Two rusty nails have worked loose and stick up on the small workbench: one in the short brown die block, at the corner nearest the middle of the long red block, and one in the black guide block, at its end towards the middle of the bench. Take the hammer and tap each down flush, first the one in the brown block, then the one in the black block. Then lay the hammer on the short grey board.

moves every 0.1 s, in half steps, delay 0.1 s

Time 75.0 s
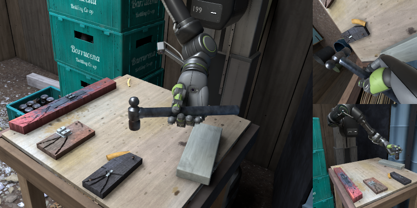C531 R519572377477476406495597477002t517542612i524565613m505555611r489557610l473562599e496505464

R473674490529504453500e473600484
R472688493533504449500e473608486
R502490504499500503500e503492501
R527316511469496548500t504524488i500485495l499497500e528396513
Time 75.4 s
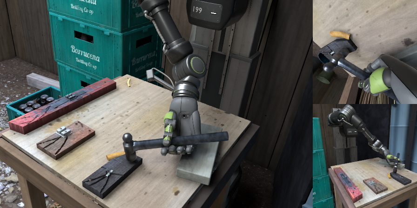C531 R515596375471494404515598490004t516539613i524563613m505555611r489557610l473563600e493517462

R527332511472496544500e528410513
R507474506497500508500t502521489i499483494e507486501
R479644492524502462500e478580486
R469706490535504444500t500518491i498483495l501498500e465620488
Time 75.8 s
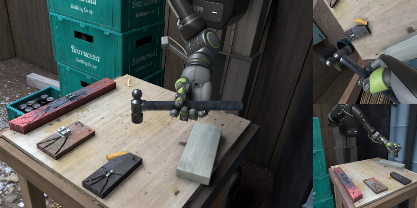C531 R519575377476479405498598479000t518543611i524564613m505555611r489557610l472562599e497504464

R494540501506500490500m500499499e491520500
R524332509472496544500e527404511
R532314511470496549500t504521491i499486496l500497500e531396514
R515436508491500518500i499483495l499499500e513468505
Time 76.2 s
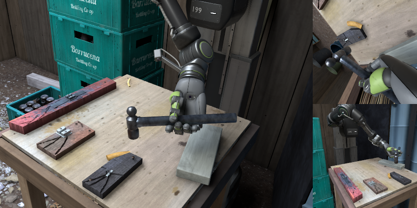C531 R518574376476478405497597478001t516542611i524565613m505554611r489557610l473562599e495508463

R484614494519502469500t503520491e481564489
R467716491536504441500e466626485
R483616501520502468500e481566493
R511442508492498515500e510464502
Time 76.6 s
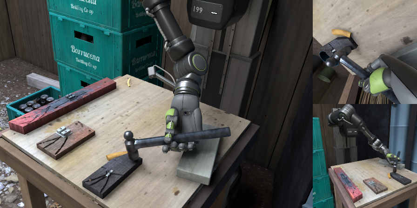C531 R515597375471495404516598490004t515538612i524561612m505554610r489557610l473565600e494516462

R523402511485498525500t506527488i499489497e515440504
R511444504t503522489i499484495l499497500e510470502
hold
Rt502522490
